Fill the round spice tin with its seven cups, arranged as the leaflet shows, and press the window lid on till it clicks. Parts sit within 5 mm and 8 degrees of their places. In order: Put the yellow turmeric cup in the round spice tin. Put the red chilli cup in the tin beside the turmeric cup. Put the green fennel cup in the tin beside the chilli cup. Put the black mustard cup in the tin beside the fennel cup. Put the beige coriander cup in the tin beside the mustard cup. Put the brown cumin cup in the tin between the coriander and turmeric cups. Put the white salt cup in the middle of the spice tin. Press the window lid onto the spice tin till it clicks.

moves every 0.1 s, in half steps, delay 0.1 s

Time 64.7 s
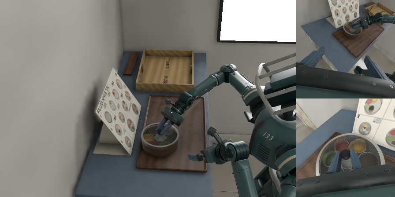C535 R508794598437556446436501577025e602752672 L548741509459561568586500552110e588762423

R500512500
R500510500
R500510500
hold
hold
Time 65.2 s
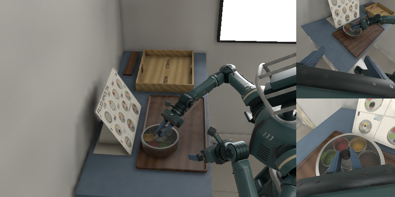C535 R508797597437556446436502577025e602753671 L548741509459561568586500552110e588762423

hold
hold
hold
R500502502
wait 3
R500508500
R500512500
R500518500
R500522502
R500526502
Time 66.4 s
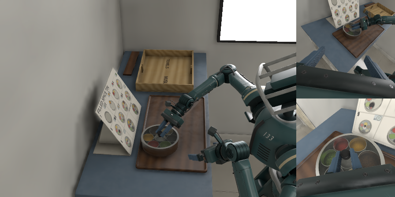C535 R508797598436554446436501577025e602753671 L548741509459561568586500552110e588762423

R500526502502500496500
hold
hold
R500516502
R500506502
R500500502
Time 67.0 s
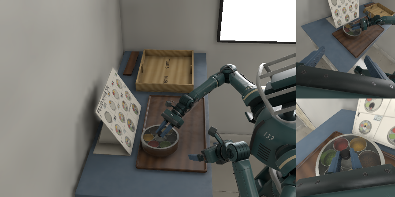C535 R508797597435553445436501577025e602753671 L548741508459561568586500552110e588762423

R500496502
hold
hold
R500498500500500500521
R500500500
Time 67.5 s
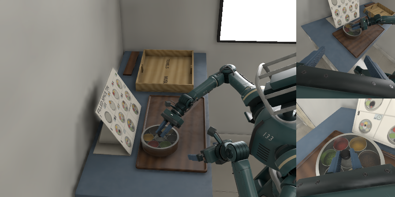C535 R508797598437556446436502577025e602753671 L548741508459561568586500552110e588762423

hold
R500496500500500500526
R507476505
R513452511
R529432523
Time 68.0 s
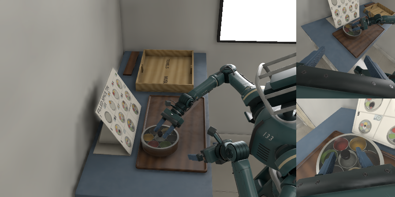C535 R508795598437556446436502577060e603752672 L548741509459561568586500552110e588762423

R542422534
R553422545
R557432546
R550448539
R537462528
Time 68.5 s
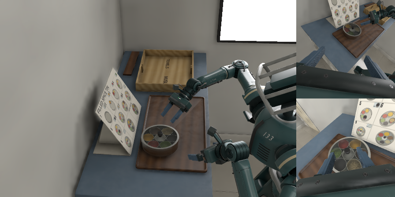C535 R519777607437556446436501577060e619748675 L548741509459561568586500552110e588762423

R520482516
R507494505
R500500500498500500500
hold
hold
